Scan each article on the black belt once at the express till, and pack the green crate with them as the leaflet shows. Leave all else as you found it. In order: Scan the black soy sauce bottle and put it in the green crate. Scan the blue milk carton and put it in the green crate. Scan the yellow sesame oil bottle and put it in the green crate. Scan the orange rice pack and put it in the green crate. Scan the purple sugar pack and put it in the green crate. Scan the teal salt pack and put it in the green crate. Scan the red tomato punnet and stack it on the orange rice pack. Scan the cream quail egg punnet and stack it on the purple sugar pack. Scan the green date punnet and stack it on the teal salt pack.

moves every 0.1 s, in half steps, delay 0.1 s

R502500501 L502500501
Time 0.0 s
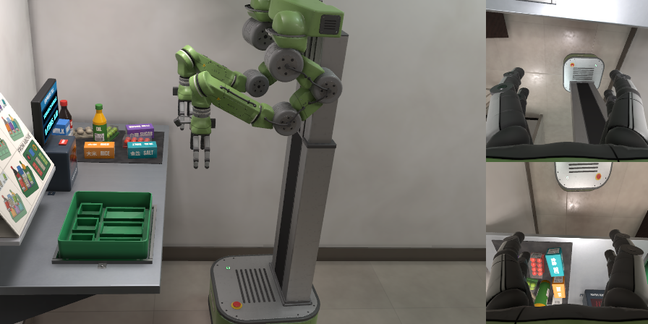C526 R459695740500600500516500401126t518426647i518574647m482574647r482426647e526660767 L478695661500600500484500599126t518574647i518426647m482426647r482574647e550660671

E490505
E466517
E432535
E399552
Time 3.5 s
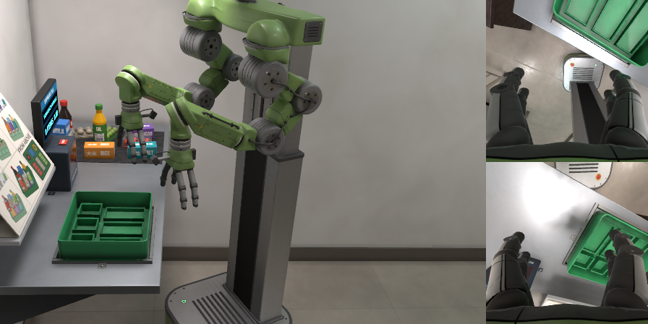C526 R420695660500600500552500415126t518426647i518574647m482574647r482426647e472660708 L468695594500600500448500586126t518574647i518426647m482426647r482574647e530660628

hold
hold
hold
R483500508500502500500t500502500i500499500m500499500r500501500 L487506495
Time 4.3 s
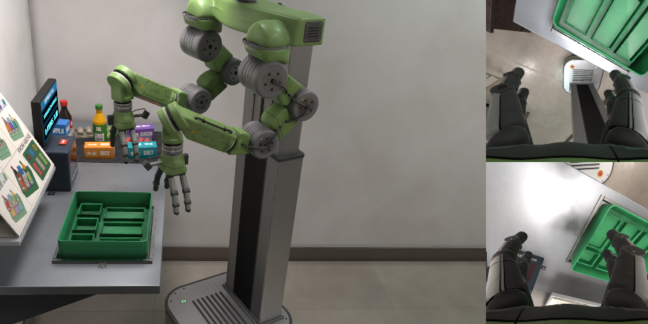C526 R411696661501600500550500413118t518433647i518567647m482567647r482433647e467660705 L461699589501600500448500586126t518574647i518426647m482426647r482574647e524662624

R403482550500510502500t500506500i500489500m500489500r500511500 L445538431498488502500e442512462
R412480565500510502500t500505500i500489500m500489500r500511500 L476530422498482502500e460504466
R422480579500510502500t500505500i500488500m500488500r500512500e452492501 L505520413498476502500e477500468
R431484588500510504500t500506500i500489500m500489500r500511500e456496507 L535512410498470502500e493502473
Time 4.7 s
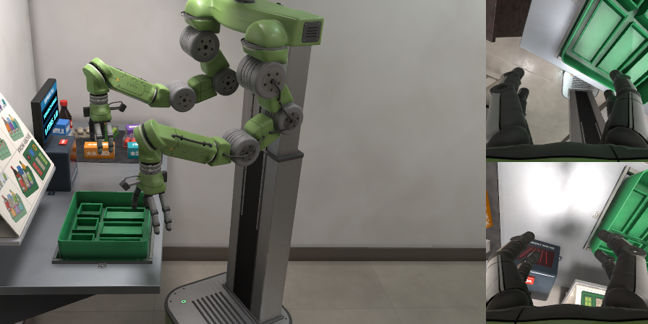C526 R390693670501600500543499410095t518443647i518554647m482554647r482446647e456656701 L450707575501600501442500581126t518574647i518426647m482426647r482574647e511665616

R435486591500510502500t500508500i500489500m500489500r500511500 L555508412496468502500e504506477
R439486593500510502500t500508500i500495500m500495500r500505500 L568504418496468502500e510504481
R442486597502510502500t500509500i500495500m500495500r500505500 L574502424498468500500
R444488598502510502500t500509500i500496500m500496500r500504500 L583502431498466500500
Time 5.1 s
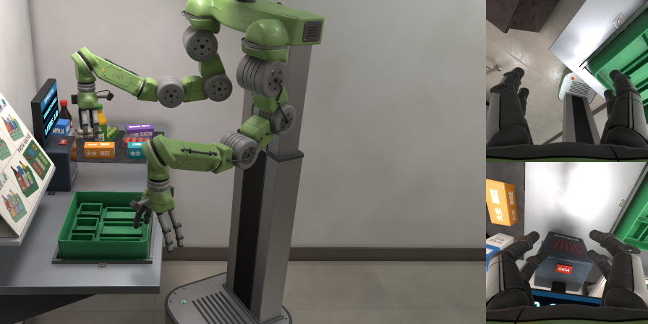C526 R376690689501600499537499407074t518451647i518542647m482542647r482458647e446654704 L459709556500600501425499566126t518574647i518426647m482426647r482574647e511665611

R444488598502512502500t500498500i500498500m500498500r500502500 L588500437498466500500
R446488600502512502500t500506499i500485498m500486498r500515498 L591498444498468498500
R446486600500510502500t500502500i500499500m500499500r500501500 L593498448500468498500
R446488598500510504500t500505500 L598498456500468498500
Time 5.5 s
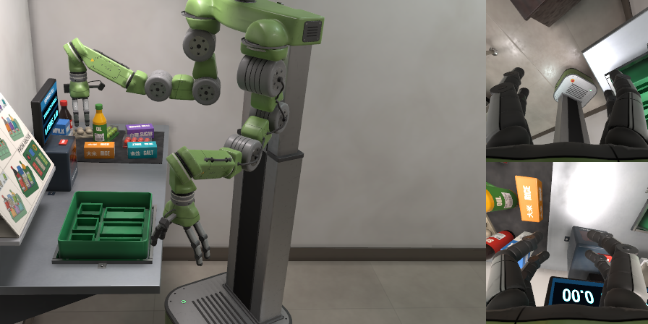C526 R364688710501600500529499404065t518456647i518537647m482537647r482463647e436650709 L477710543499600500411499546126t518574647i518426647m482426647r482574647e514665608

R446488598502510504500t500502501 L601498461498468498500
R446488598502510502500t500502500 L599500468498468498500
R446488598502510502500 L594500474500470498500
R444488598502510502500 L575498482500476498500
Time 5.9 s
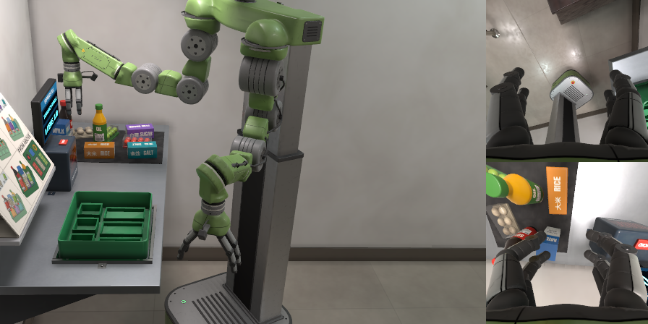C526 R352686730501600499522499402060t518461647i518538647m482537647r482462647e424647718 L497710534499600500403499524126t518574647i518426647m482426647r482574647e518665606

R444488596502512504500 L553498490498484498500
R444490594500512504500 L528500497
R447492590500510504500 L510500499500498498500
R459492573502508504500
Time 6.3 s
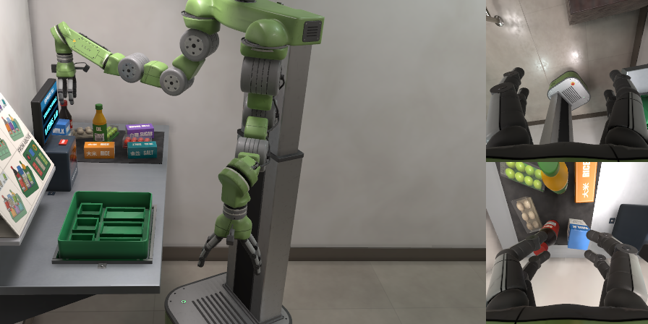C526 R340684751501600499514499401059t518462647i518538647m482538647r482462647e410641729 L509710531500600500401500512126t518574647i518426647m482426647r482574647e521665605

R473492549502506504500
R486494524
R497496506
hold
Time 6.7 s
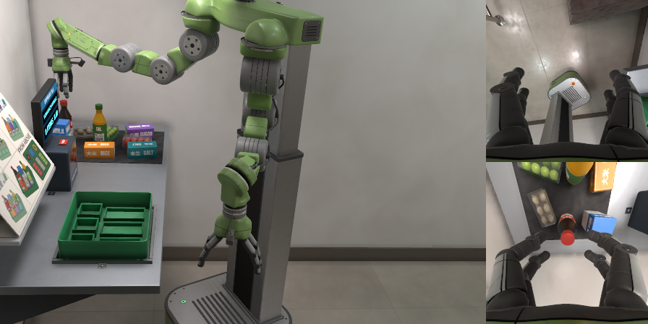C526 R333683762501600499510499400059t518462647i518538647m482538647r482462647e403635735 L508709531500600500401500512126t518574647i518426647m482426647r482574647e520665605

hold
hold
hold
hold
L504500500
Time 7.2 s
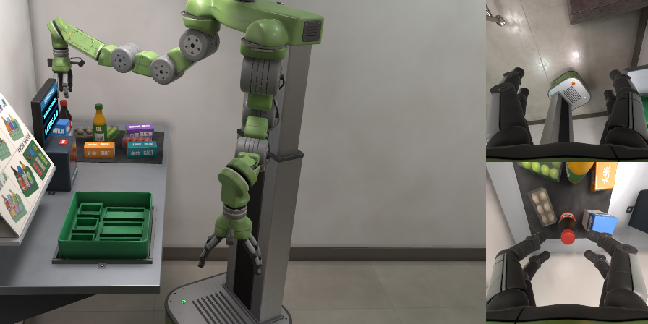C526 R333683762500600500510500400059t518462647i518538647m482538647r482462647e404635735 L509709531500600500401500512126t518574647i518426647m482426647r482574647e520665605

R504496498
hold
hold
hold
R500516500
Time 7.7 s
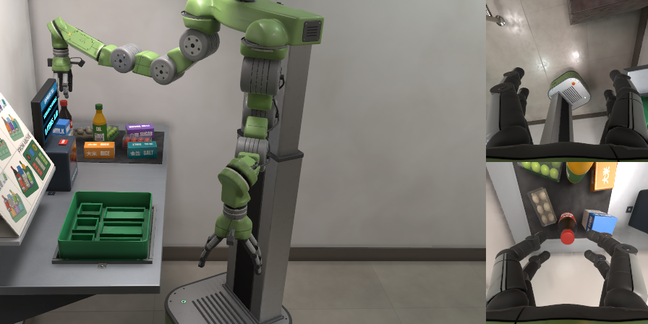C526 R333683762500600500510500400059t518462647i518538647m482538647r482462647e404635735 L509710531500600500401500512126t518574647i518426647m482426647r482574647e521665605

R496538500
R496568500
R500588500
R502594500
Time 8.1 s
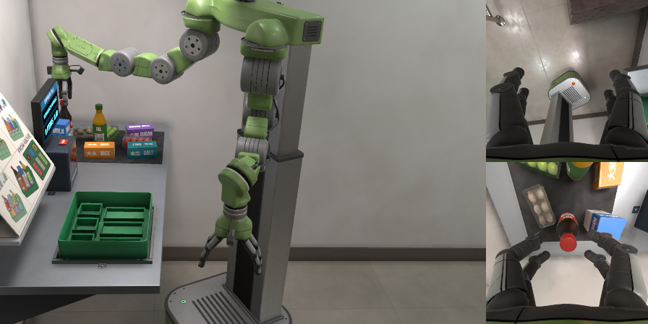C526 R332693762501600500510500400059t518462647i518538647m482538647r482462647e403639735 L509710531500600500401500512126t518574647i518426647m482426647r482574647e520665605

R502584500t500503500i500497500m500497500r500503500
R502562500i500495499m500495499r500505499
R504542500t500513497i500481496m500481496r500519496 L504500500
R504520500t500501500i500498500m500498500r500502500
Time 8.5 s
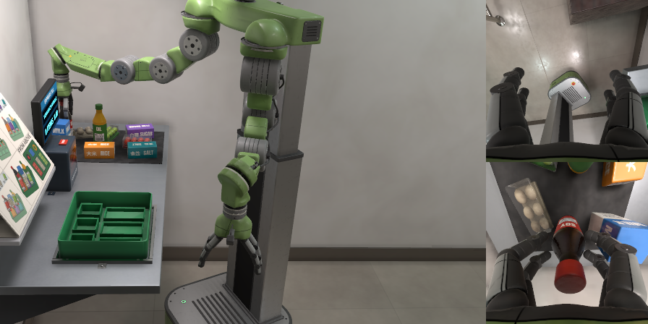C526 R332710762501600500510500400054t518465647i518535646m482534646r482465646e404646735 L509709531500600500401500512126t518574647i518426647m482426647r482574647e520665605

Rt500510498i500487498m500487498r500512498
Rt500496502i500505502m500506502r500494502
Rt500501501i500502501m500502501r500500501
Rt500504500i500493499m500493499r500507499
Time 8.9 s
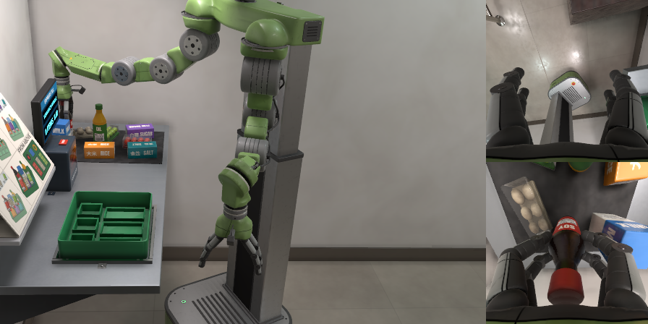C526 R332711762500600500510500400045t518469646i518530646m482530646r482470646e404648735 L509710531500600500401500512126t518574647i518426647m482426647r482574647e521665605

Rt500517495i500475492m500474492r500525492
Rt500526490i500461484m500461484r500537484
Rt500527489i500461482m500461482r500539482
Ri500462483m500463483r500538483
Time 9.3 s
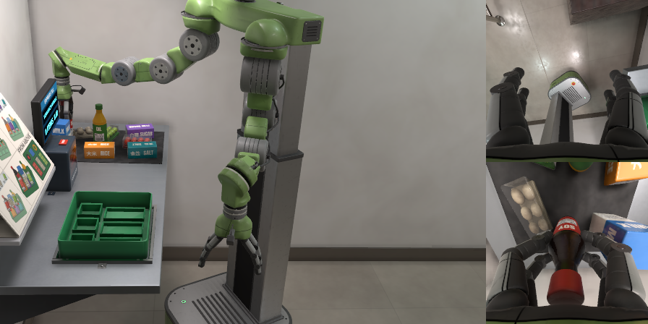C526 R332712762500600500510500400039t519473646i518527646m482526646r482474645e404648735 L509710531500600500401500512126t518574647i518426647m482426647r482574647e521665605

Rr500537483
Rt499525490
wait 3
R504494498
hold
R504492500
hold
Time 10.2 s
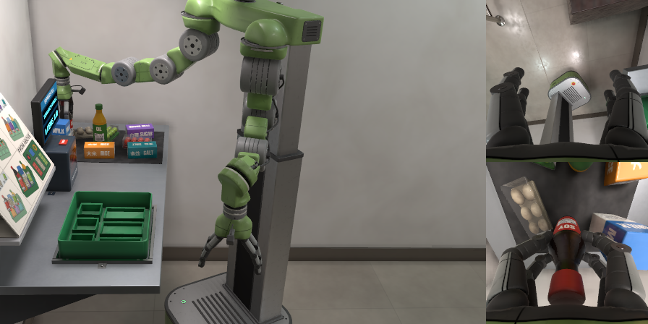C526 R332712762500600500510500400038t519473645i518528646m482526646r482474645e404648735 L509709531500600500401500512126t518574647i518426647m482426647r482574647e521665605

hold
hold
R506476497
R514456495
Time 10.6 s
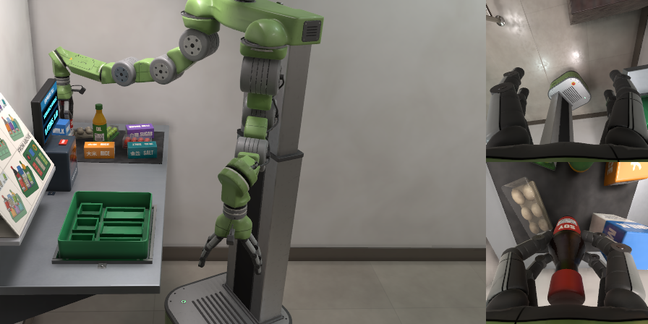C526 R332711762500600500510500400038t519473645i518528646m482526646r482474645e404648735 L509709531500600500401500512126t518574647i518426647m482426647r482574647e521665605

R539442486500498500500
R566438473500494500500
R582442457500494500500
R585452445500494498500
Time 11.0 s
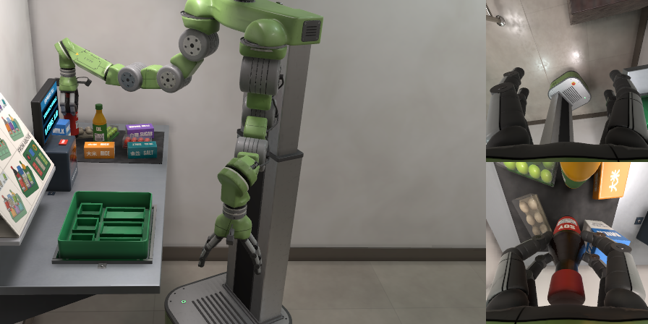C526 R341700759499600500512501401038t519473645i518527646m482526646r482474645e411652732 L509709531501600500401501512126t518574647i518426647m482426647r482574647e521665605

R579466429500494496500
R569476414
R558488403498496496500
R552494400
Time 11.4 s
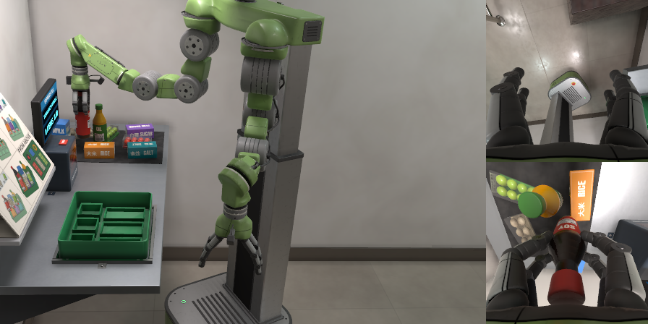C526 R356694743499600501515501401038t519473645i518527646m482526646r482474645e425656723 L509709531500600500401501512126t518574647i518426647m482426647r482574647e520665605

R548500398
R546504397
R543506395500502498500
R541508393
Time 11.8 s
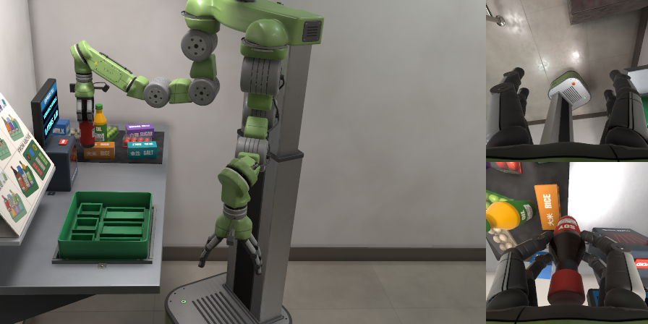C526 R366694721499600501516501401038t519473645i518528646m482526646r482474645e437659714 L509710531501600500401501512126t518574647i518426647m482426647r482574647e520665605

R539508393498504498500
R537510396498504498500
R538510398498504498500
R536510402498506498500
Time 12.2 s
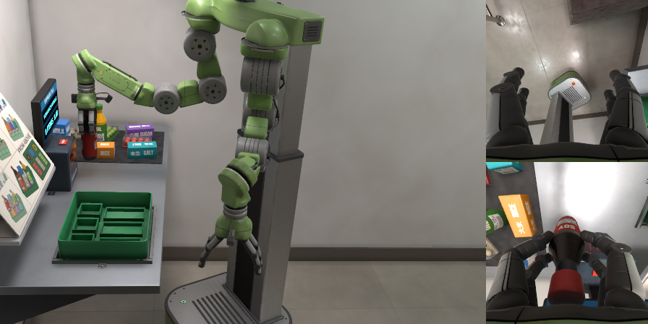C526 R373696699499600501513501401038t519473645i518528646m482526646r482474645e444662707 L509710531500600500401500512126t518574647i518426647m482426647r482574647e520665605

R528506423
R520504446
R511502473
R505500493498502500500
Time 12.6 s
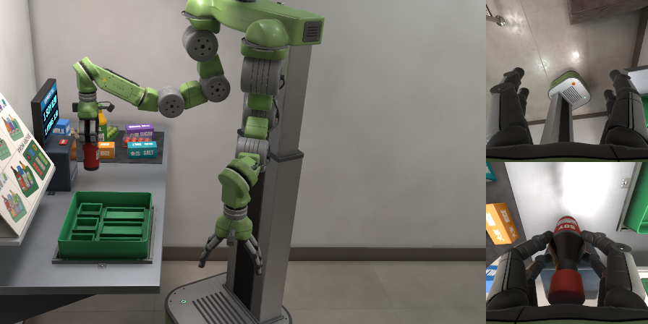C526 R379698684500600501511501401038t519473645i518528646m482526646r482474645e448663703 L509710531500600500401500512126t518574647i518426647m482426647r482574647e520665605

Re506472501
R502496502
R504496498
R506492481
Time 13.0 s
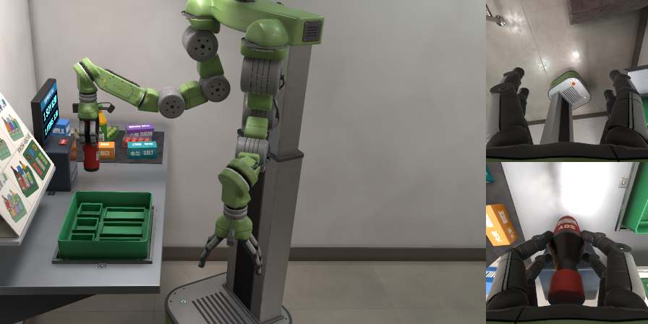C526 R379698684500600500510500401038t519473645i518528646m482526646r482474645e448664703 L509710531500600500401500512126t518574647i518426647m482426647r482574647e521665605

R508488461
R511482434
R517478414
R520476401
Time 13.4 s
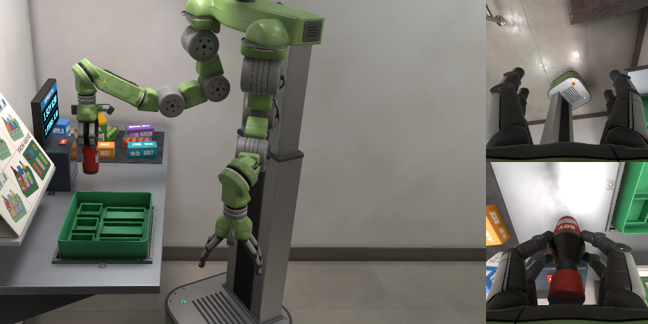C526 R380696673500600500510500401038t519473645i518528646m482526646r482474645e448662700 L509710531500600500401500512126t518574647i518426647m482426647r482574647e521665605

R519476397
R519476395i501462483m501463483r501537483
R519476395i501462483m501463483r501537483
R521480395i501462483m501463483r501537483
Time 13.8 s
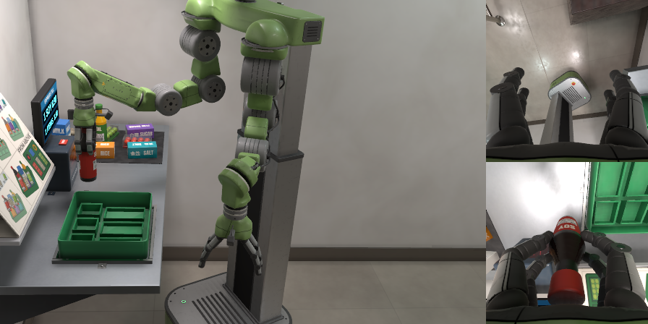C526 R384692651500600501510501401038t519473645i518527646m482526646r482474645e445658692 L509710531500600500401500512126t518574647i518426647m482426647r482574647e520665605

R521484395i501462483m501463483r501537483
R519486395i501462483m501463483r501537483
R519488395i501462483m501463483r501537483
R519490395i501462483m501464483r501537483
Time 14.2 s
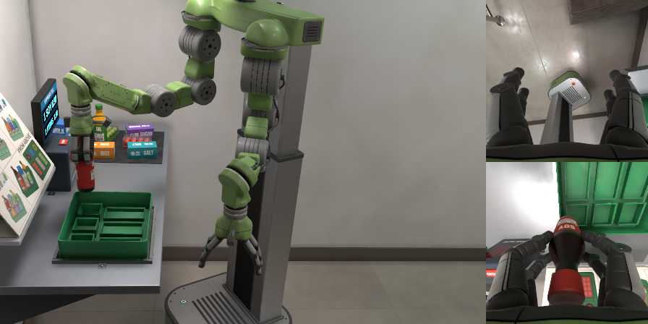C526 R388690629500600501510501401038t519473645i518527646m482526646r482474645e441655680 L509710531500600500401500512126t518574647i518426647m482426647r482574647e521665605

R519492395i502462483m502464483r502537483
R519494395i502462483m502463483r502537483
R519498397i502462483m502463483r502537483
R519502397i502462483m502463483r502537483
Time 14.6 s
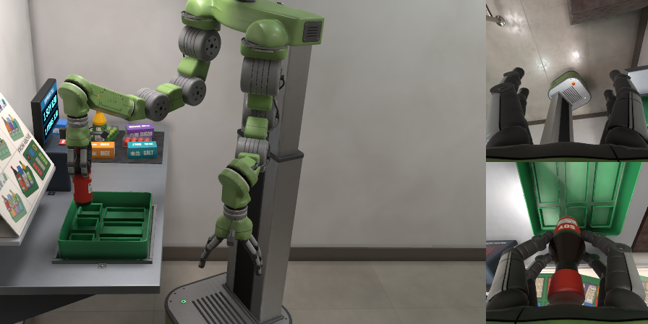C526 R392689606500600501510501401038t519473645i518527646m482526646r482474645e437653665 L509710531500600500401500512126t518574647i518426647m482426647r482574647e521665605

R519506397i502462483m502463483r502537483
R516516404i502462483m502463483r502537483
R515526416i502462483m502463483r502537483
R511532447496500500500i502462483m502463483r502537483
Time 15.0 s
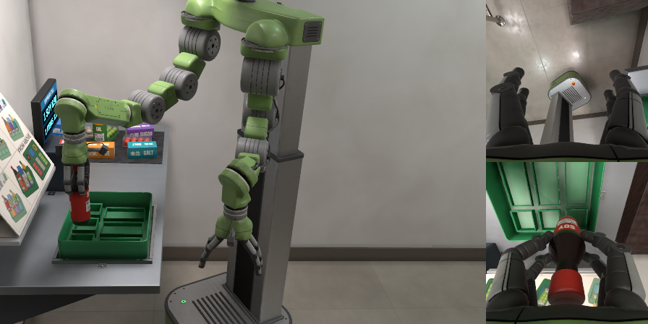C526 R396693584500600502510502401038t519473645i518527646m482526646r482474645e435650649 L509710531500600500401500512126t518574647i518426647m482426647r482574647e521665605

R503532476i502462483m502463483r502537483
R500520496i502462483m502463483r502537483
Ri502462483m502463483r502537483
Ri502462483m502463483r502537483
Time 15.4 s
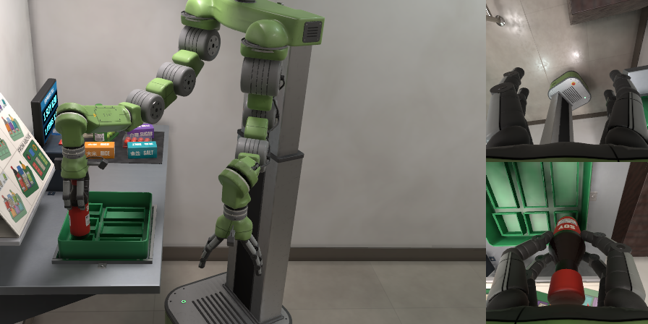C526 R397699578500600501510501401038t519473645i518527646m482526646r482474645e435647644 L509710531500600500401500512126t518574647i518426647m482426647r482574647e521665606

R500496504i502462483m502463483r502537483
Ri502462483m502463483r502537483
Ri502462483m502463483r502537483
R501498506i502462483m502463483r502537483
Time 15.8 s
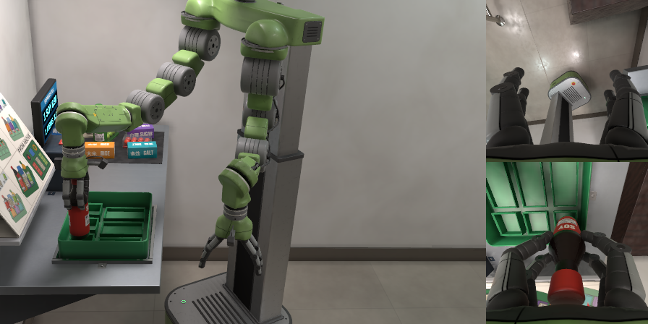C526 R397699578500600500510500401038t519473645i518527646m482526646r482474645e435648645 L509710531500600500401500512126t518574647i518426647m482426647r482574647e521665605

R499498508i502462483m502463483r502537483
R499498508i502462483m502463483r502537483
Ri502462483m502463483r502537483
Ri502462483m502463483r502537483
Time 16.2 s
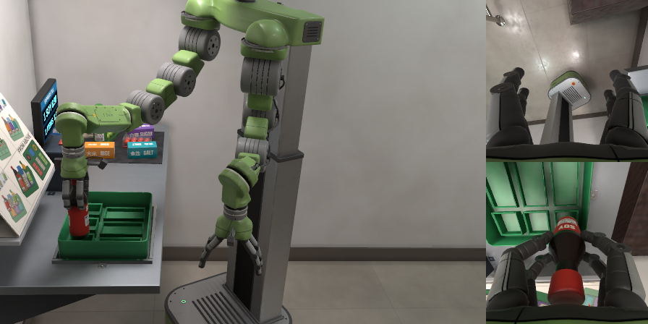C526 R396699579500600500510500401038t519473645i518527646m482526646r482474645e435649645 L509710531500600500401500512126t518574647i518426647m482426647r482574647e521665605

Ri502462483m502463483r502537483
R502500504i502462483m502463483r502537483
R502514504i502462483m502463483r502537483
R503530506i502462483m502463483r502537483
R501536506i502462483m502463483r502537483
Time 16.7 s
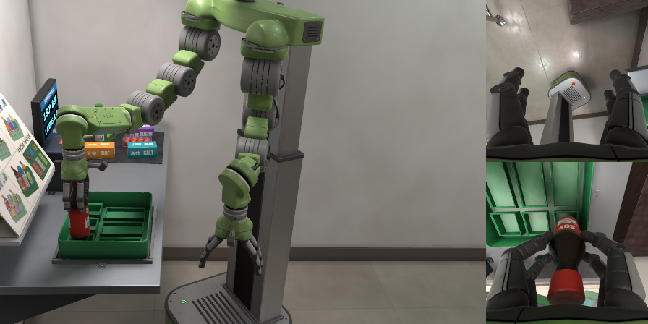C526 R396702579500600500510500401038t519473645i518527646m482526646r482474645e435649645 L509710531500600500401500512126t518574647i518426647m482426647r482574647e521665605

R500536504i502462483m502463483r502537483
R500534502i502462483m502463483r502537483
R502528504i502462483m502463483r502537483
R502512504i502462483m502463483r502537483
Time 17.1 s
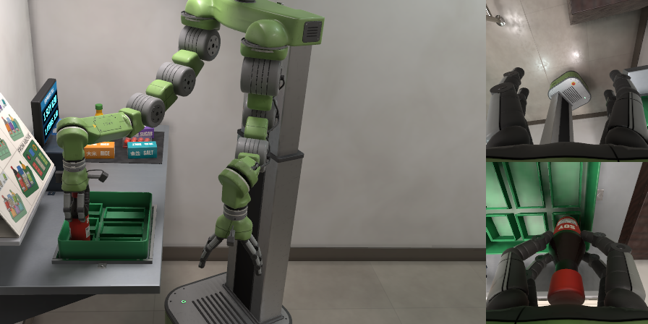C526 R396711579500600500510500401038t519473645i518527646m482526646r482474645e435651646 L509710531500600500401500512126t518574647i518426647m482426647r482574647e521665605

Ri502462483m502463483r502537483
Ri502462483m502463483r502537483
Ri502462483m502463483r502537483
R500500504t499517495i502474491m502475491r502525491
Rt500504499i500493499m500494499r500506499
Rt500499500i500501500m500501500r500499500
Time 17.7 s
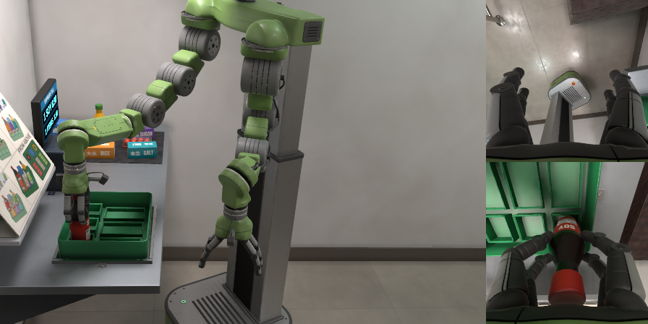C526 R396712579500600500510500401039t519473646i518528646m482526646r482474646e436652646 L509710531500600500401500512126t518574647i518426647m482426647r482574647e521665605

Rt500499500i500501500m500501500r500499500
Rt500498500i500501500m500501500r500499500
Rt500498500i500501500m500501500r500498500
Rt500493500i500505500m500506500r500493500
Ri500506500m500508500r500491500
Ri500506500r500494500
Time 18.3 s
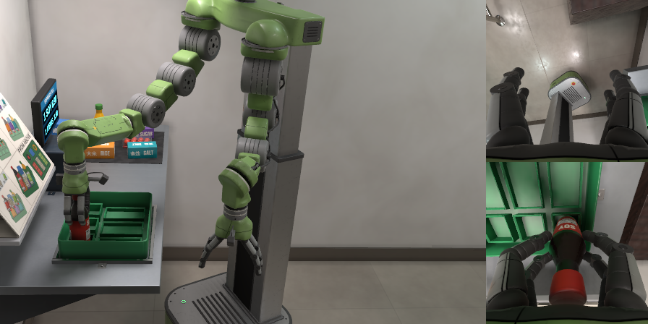C526 R396712579500600500510500401047t519469646i518532646m482530646r482470646e435652646 L509710531500600500401500512126t518574647i518426647m482426647r482574647e521665605

Rt499498501i500503501m500503501r500497501
hold
Ri500499500
R500496504i500499500m500499500
hold
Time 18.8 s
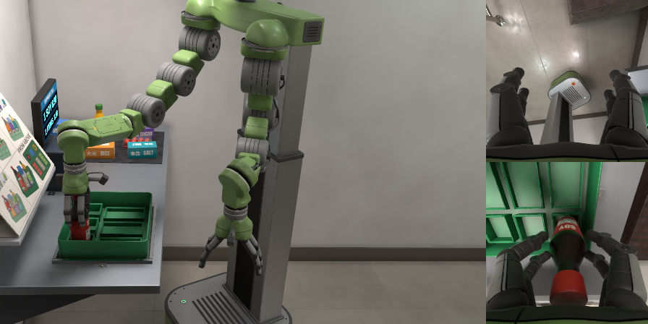C526 R396712579500600500510500401056t518464647i518536647m482536647r482464647e435652646 L509710531500600500401500512126t518574647i518426647m482426647r482574647e521665605

R502490504
R502472504
R502448502
R500418504
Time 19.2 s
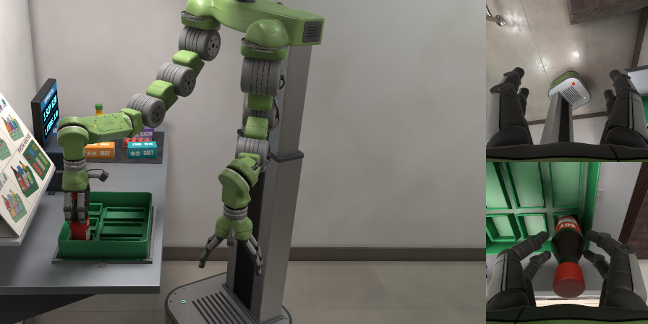C526 R396708579500600500510500401056t518464647i518536647m482536647r482464647e436652646 L509710531500600500401500512126t518574647i518426647m482426647r482574647e521665605

R501400510500498500500
R498402520500496500500
R494422541502496500500t500496500i500504500m500504500r500496500
R485444570502496500500t500493500i500508500m500508500r500492500
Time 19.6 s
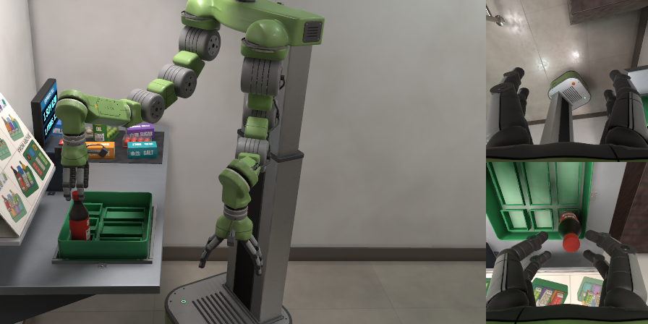C526 R396689581499600499512499401056t518464647i518536647m482536647r482464647e435648646 L509710531500600500401500512126t518574647i518426647m482426647r482574647e521665605

R480464595502496498500i500507500r500493500
R475480611502496498500
R474490617
R474498617504496500500
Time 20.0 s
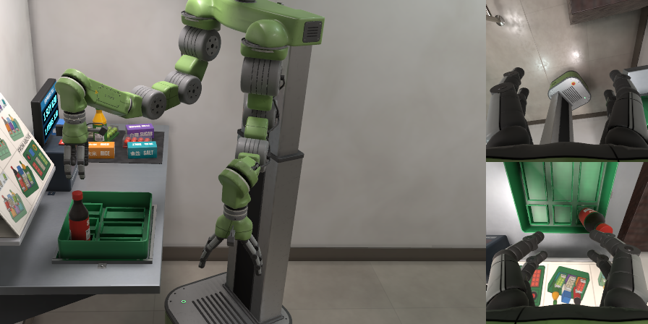C526 R392682601499600498515499401069t518457647i518543647m482543647r482457647e435649657 L509710531500600500401500512126t518574647i518426647m482426647r482574647e521665605

R474502615
R472506616504498498500
R472508616502498498500
R472510616
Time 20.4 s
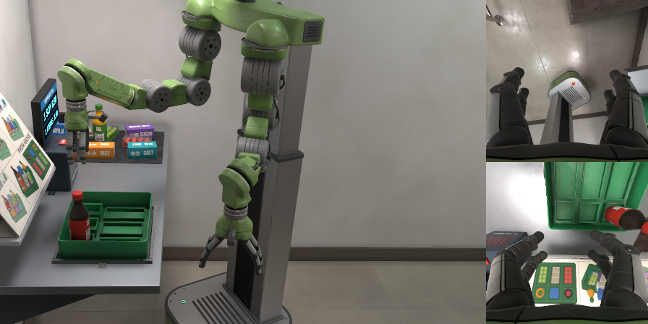C526 R386683624500600499517499401070t518457647i518543647m482543647r482457647e437649673 L509710531500600500401500512126t518574647i518426647m482426647r482574647e521665605

R472512618504498500500
R472512618
R472512616
R472512616
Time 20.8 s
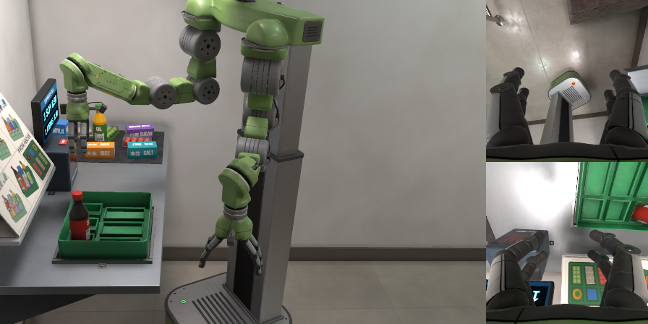C526 R380685648500600499518499402070t518457647i518543647m482543647r482457647e440650687 L509710531500600500401500512126t518574647i518426647m482426647r482574647e521665605

R474512615e511492547 Le500502500
R472512616e505498544
R472512616
R472514614
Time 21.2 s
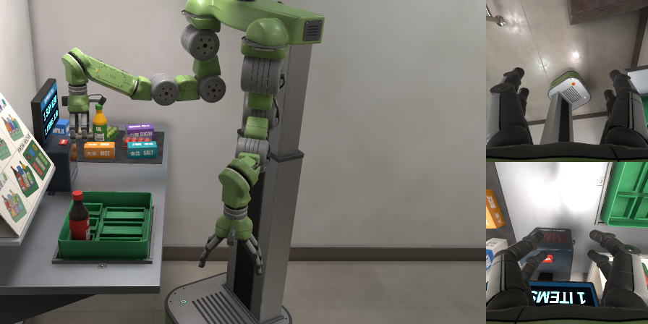C526 R374687672500600499518499402070t518457647i518543647m482543647r482457647e442650697 L509710531500600500401500512126t518574647i518426647m482426647r482574647e520665605

R472512614
R471514612
R469512612500502500500
R465512610500504500500
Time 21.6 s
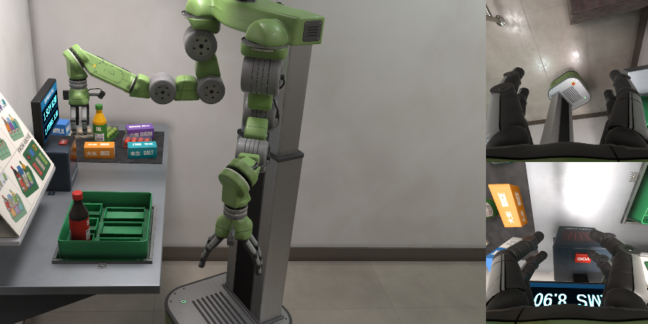C526 R368690695500600499518499402070t518457647i518543647m482543647r482457647e441652704 L509710531500600500401500512126t518574647i518426647m482426647r482574647e520665605

R463512610502504502500
R459512607502506502500e461494534
R452512602502508502500e451490535
R440512595502510502500e443488536
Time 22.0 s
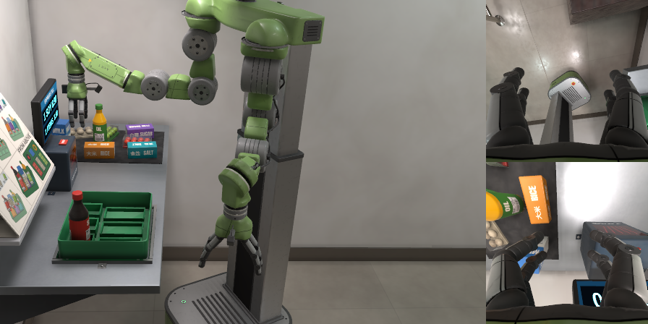C526 R359693718501600499514499401070t518457647i518543647m482543647r482457647e434651711 L509710531500600500401500512126t518574647i518426647m482426647r482574647e520665605

R429514586502512502500
R417512573500514502500
R415510557500514502500
R432506537502512504500
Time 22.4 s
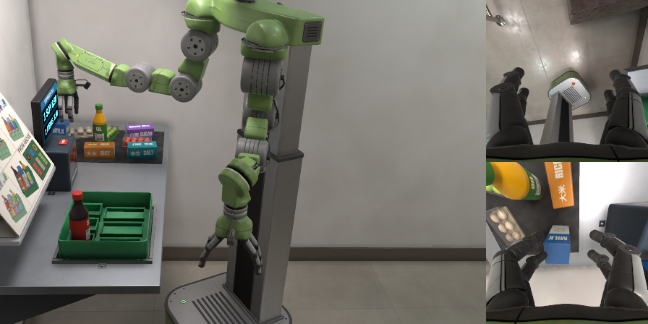C526 R343696735502600499505499400070t518457647i518543647m482543647r482457647e419648719 L509710531500600500401500512126t518574647i518426647m482426647r482574647e520666605

R454502521502510504500
R479500506
hold
hold
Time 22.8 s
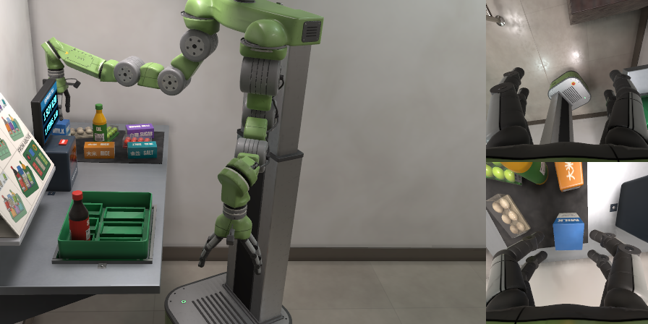C526 R335697739501600500500500400070t518457647i518543647m482543647r482457647e409644723 L509710531500600500401500512126t518574647i518426647m482426647r482574647e520666605

R502496498
R500502500
R500518500
R500536498
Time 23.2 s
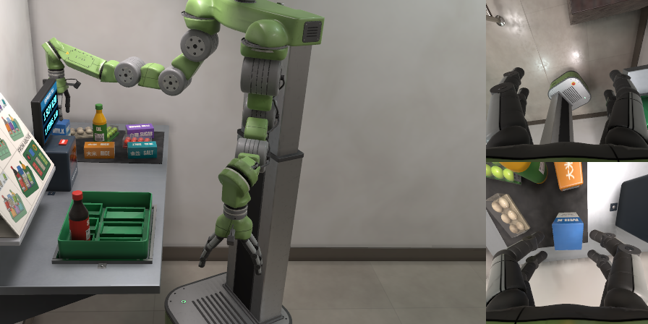C526 R335698739501600500500500400070t518457647i518543647m482543647r482457647e409645723 L509710531500600500401500512126t518574647i518426647m482426647r482574647e520666605

R502550498
R502556500t500504500i500496500m500496500r500504500
R504548500500502502500t500505500i500493500m500494500r500507500
R502530500t500501500i500499500m500500499r500501500
